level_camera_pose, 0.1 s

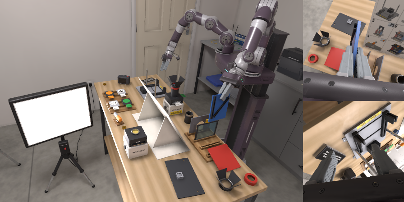R 126 685 1619, -32 78 -54, 25 -48 -84, 73. L 353 494 852, -50 73 -46, -53 17 83, 9. Base. Camera 810, 2 53 85, 100 -4 0
R532671655468578446525452416073 L588623463450573454447517583009 B500500500

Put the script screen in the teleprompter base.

R529672655468580449556472422073 L587610466449570450444516581000
